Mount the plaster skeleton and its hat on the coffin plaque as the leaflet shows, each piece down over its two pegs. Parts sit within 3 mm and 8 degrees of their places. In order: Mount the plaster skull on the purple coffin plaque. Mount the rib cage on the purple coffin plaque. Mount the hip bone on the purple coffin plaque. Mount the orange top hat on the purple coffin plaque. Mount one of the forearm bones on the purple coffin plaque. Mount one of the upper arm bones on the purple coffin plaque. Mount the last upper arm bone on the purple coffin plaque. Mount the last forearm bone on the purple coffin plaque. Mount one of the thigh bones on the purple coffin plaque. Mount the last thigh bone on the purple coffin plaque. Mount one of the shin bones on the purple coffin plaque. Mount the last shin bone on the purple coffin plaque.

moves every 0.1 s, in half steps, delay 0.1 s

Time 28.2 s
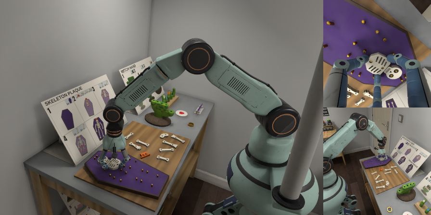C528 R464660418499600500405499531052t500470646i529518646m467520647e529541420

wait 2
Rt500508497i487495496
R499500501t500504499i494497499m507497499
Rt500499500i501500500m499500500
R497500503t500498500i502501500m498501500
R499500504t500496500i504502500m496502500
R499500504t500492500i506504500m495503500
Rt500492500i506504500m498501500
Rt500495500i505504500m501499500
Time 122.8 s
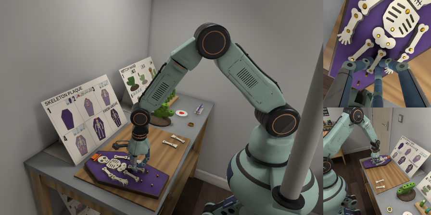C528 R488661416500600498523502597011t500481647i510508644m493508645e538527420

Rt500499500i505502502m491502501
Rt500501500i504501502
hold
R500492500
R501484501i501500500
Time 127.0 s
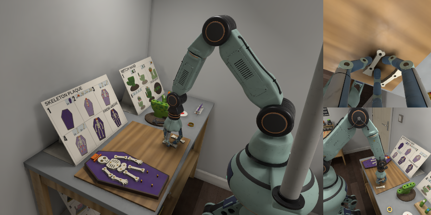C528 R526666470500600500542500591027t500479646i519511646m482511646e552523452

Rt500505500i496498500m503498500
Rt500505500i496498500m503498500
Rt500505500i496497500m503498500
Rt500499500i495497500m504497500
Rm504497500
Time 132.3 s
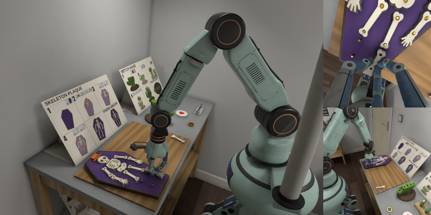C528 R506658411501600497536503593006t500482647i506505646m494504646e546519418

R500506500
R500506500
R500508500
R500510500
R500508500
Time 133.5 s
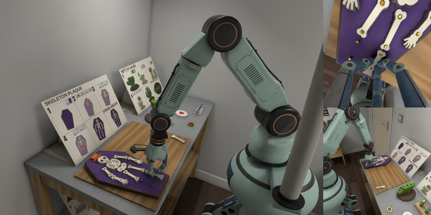C528 R506661411501600497536503593006t500482647i506505646m494504646e544521418

Rt500497500i503502500m497501500
Rt500495499i504502499m496502499
Rt500492499i510505500m488506500
Rt500496500i510505501
Rt500502500m492504501
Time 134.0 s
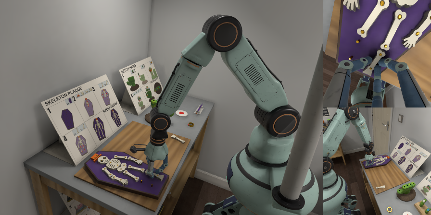C528 R506661411501600497536503593018t500476646i511508646m489507646e544521418

hold
R500492500
R500482500i501500500
R503472506499504501500
R509464517500510503500i501500500m499500500
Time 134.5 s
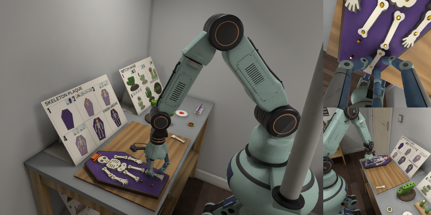C528 R506659411500600497536503593028t500478646i519511647m482511646e546519418

R519458543500524506500
R531458571502540507500
R543466597502556507500
R551476612500564506500
R555488619501568501500
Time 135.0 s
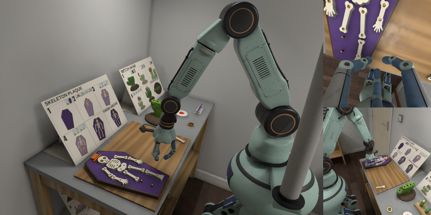C528 R513649426494600498562506578028t500478646i519511647m481511646e558510425

R557502620503570500500
R555516622501570499500
R554528623498570496500
R551538615498566493500
R548544606500560492500
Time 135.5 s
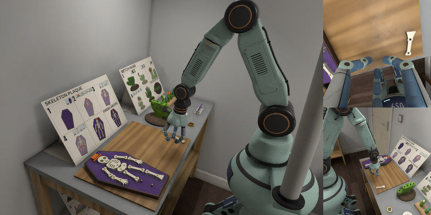C528 R528650459493600501597506524029t500478646i519511647m481511646e564509440

R536542578500544492500
R524538553498530493500
R512528528498516496500
R504518510
R501508501501500499500
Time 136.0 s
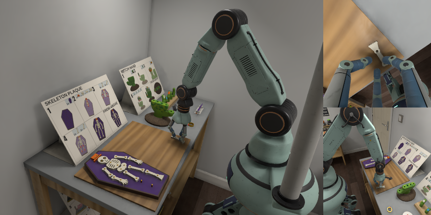C528 R536660478500600499599500486029t500478646i519511647m481511646e560517455

hold
R499500499
hold
hold
hold
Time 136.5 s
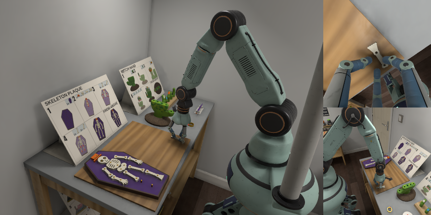C528 R536661478500600500599500486029t500478646i519511647m481511646e560518455

R501502501
R500506503
R499510504
R500510503
R500510503
R500512500
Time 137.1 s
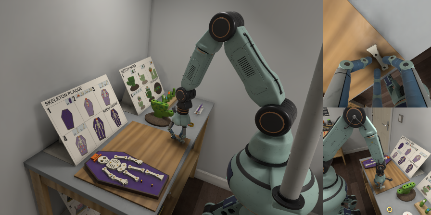C528 R536663479500600500599500486029t500478646i519511647m481511646e559520456

R500512500
R500510500
R500508500
R500508500
hold
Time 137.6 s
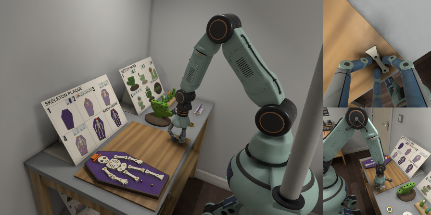C528 R537666479500600500599500486029t500478646i519511647m481511646e557522458

R500502500
hold
Rt500505500i496497500m504498500
hold
Rt500505500m504498500
Rt500505500i495497499m504497500
Rt500505500i495497499m504497500
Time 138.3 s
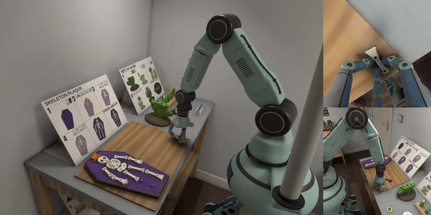C528 R537666479500600500599500486022t500483646i518511647m484509647e557522458

Rt500505500i495497500m504497500
Rt500505500i498498500m505498500
Rt500505500i500499500m505498500
Rt500505500m506497500
Rt500501499m506497499
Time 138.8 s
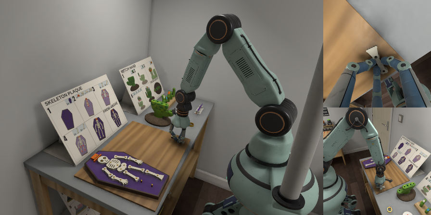C528 R537666479500600500599500486012t500489647i516509647m489506647e557522458

Rm506497499
Rt500503499i495498498m504498498
Rt500508497i490495495m507496495
Rt500511495i486492493m512493492
Rt500510495i485490492m512494492
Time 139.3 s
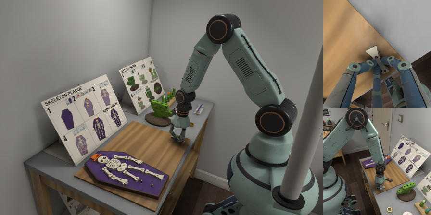C528 R537666479500600500599500486008t500492646i517510647m492504647e557522458

Ri487490493m512494493
Rt500508496
hold
hold
R499494499
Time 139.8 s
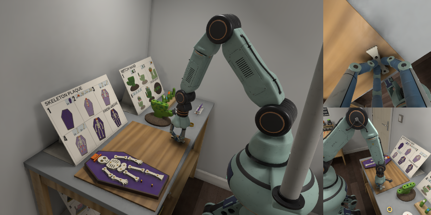C528 R537666479500600500599500486006t500493646i516510647m494503646e557522458

R499482499500498500500
R498470496500494500500
R496462490499488501500
R490458476497470500500
R482460461499450499500
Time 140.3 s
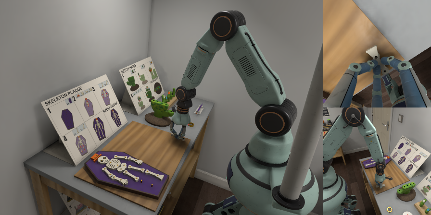C528 R536660478500600500600500491006t500493646i516509647m494503646e560518454

R476466444500432500500
R473474436500422500500
R471484431500416500500
R470494430499414501500
R469498431497414500500i486491493
